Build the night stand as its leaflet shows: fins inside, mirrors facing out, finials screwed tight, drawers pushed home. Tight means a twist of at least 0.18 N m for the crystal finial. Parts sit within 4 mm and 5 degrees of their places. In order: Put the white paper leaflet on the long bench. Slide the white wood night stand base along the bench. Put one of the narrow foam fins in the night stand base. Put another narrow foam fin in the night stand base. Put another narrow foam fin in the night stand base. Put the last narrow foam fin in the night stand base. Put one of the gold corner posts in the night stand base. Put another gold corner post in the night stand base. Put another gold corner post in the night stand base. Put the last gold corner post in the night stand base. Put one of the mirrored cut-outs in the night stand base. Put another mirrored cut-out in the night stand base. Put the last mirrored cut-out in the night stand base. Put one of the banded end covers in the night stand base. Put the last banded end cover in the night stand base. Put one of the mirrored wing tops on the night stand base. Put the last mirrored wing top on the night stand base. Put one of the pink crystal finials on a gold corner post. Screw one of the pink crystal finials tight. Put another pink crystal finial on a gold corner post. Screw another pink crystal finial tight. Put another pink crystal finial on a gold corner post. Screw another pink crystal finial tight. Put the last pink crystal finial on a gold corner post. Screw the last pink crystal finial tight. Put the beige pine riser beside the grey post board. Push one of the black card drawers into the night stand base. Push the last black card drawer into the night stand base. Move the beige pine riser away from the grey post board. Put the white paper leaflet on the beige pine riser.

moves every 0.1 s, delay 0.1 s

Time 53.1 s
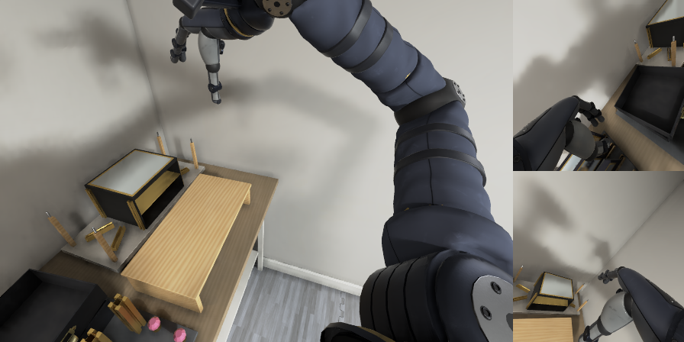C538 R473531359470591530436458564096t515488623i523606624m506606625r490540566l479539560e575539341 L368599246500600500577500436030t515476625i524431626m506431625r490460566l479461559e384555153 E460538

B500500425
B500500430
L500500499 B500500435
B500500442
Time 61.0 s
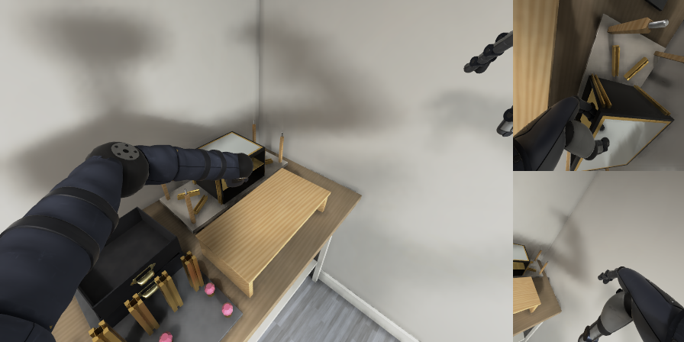C538 R584530332504591542509458590096t515488623i523606624m506606625r490540566l479539560e633539246 L474630419474514596496401513024t515473625i524434626m506433625r490460566l479461559e441561327 E511539

Lt500496500i500506500m500505500
Lt500496500i500506500m500505500
Lt499495500i500506500m500505500
Lt499495500i500502499m500505500
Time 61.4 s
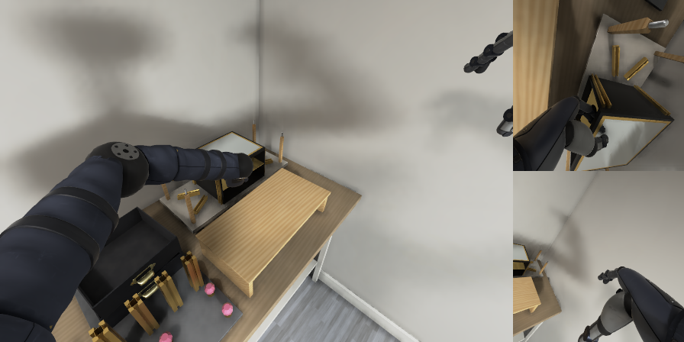C538 R584530332504591542509458590096t515488623i523606624m506606625r490540566l479539560e633539246 L474630419474514596496401513012t516467625i524441626m506440625r490460566l479461559e441561327 E511539

Lt500497500m500505500
Lt501493498i499506498m500503499
Lt502482493i497512496m499508495r500500498l500500498
Lt503472487i496517494m499513492r500500497
Lt503470486i496518493m499514492r500500497l501500497
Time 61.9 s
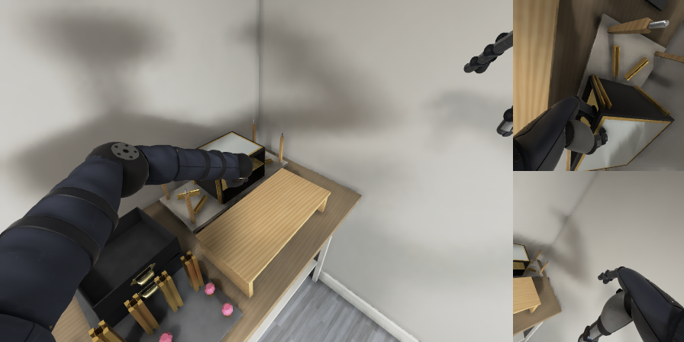C538 R584530332504591542509458590096t515488623i523606624m506606625r490540566l479539560e633539246 L473630419474514596496401513007t515464624i524443626m506442625r490460565l479461558e441561327 E511539

Lr500500497
Lr500500497l501499498
Lr500500497l500499498
Lr500500497l500500498
Lr500499497l500500498
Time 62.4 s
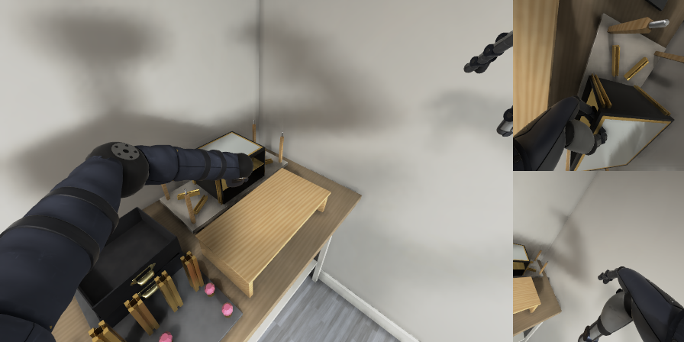C538 R584530332504591542509458590096t515488623i523606624m506606625r490540566l479539560e633539246 L474630419474514596496401513006t515464624i524443626m508442625r490460560l479460554e441561327 E511539

L500499499
L501499496r500499498l500499498
L501499493
L502499489
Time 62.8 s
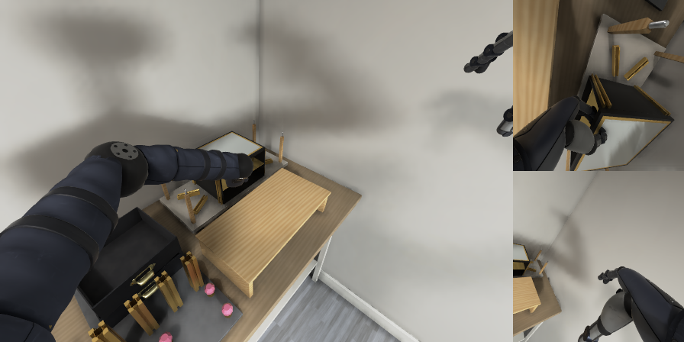C538 R584530332504591542509458590096t515488623i523606624m506606625r490540566l479539560e634539245 L474630418474514596496401513006t515464624i524443626m508443625r490459557l478459552e441560326 E511539

L503498485r500499499l500499499
L503498484
L502498485
L502499487r499499499
